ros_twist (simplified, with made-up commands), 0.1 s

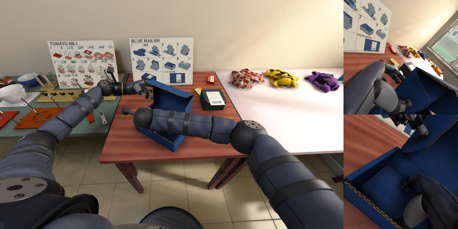R 474 186 17, 0 1 -100, 99 -14 0, 79, tips 15 -1 124, 24 92 125, 6 93 125, -10 40 66, -22 39 59. L 580 239 149, -15 -95 -26, -99 16 0, 44, tips 15 -13 124, 23 -71 125, 6 -72 125, -10 -40 66, -21 -39 59. Base. Camera 127 22 522, 66 19 -73, 28 -96 0

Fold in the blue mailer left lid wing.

right_twist: {linear: {x: 0.000, y: 0.000, z: 0.000}, angular: {x: 0.00, y: 0.00, z: 0.00}}
right_gripper: {position: 0.080}
right_thumb: {thumb_x: 0.000, thumb_y: 0.000, thumb_z: 0.000}
right_index: {index_x: 0.000, index_y: 0.000, index_z: 0.000}
right_middle: {middle_x: 0.000, middle_y: 0.000, middle_z: 0.000}
right_ring: {ring_x: 0.000, ring_y: 0.000, ring_z: 0.000}
right_little: {little_x: 0.000, little_y: 0.000, little_z: 0.000}
left_twist: {linear: {x: -0.005, y: 0.015, z: 0.000}, angular: {x: 0.00, y: 0.00, z: 0.00}}
left_gripper: {position: 0.042}
left_thumb: {thumb_x: 0.000, thumb_y: 0.000, thumb_z: 0.000}
left_index: {index_x: 0.000, index_y: 0.000, index_z: 0.000}
left_middle: {middle_x: 0.000, middle_y: 0.000, middle_z: 0.000}
left_ring: {ring_x: 0.000, ring_y: 0.000, ring_z: 0.000}
left_little: {little_x: 0.000, little_y: 0.000, little_z: 0.000}
cmd_vel: {linear: {x: 0.000, y: 0.000}, angular: {z: 0.00}}
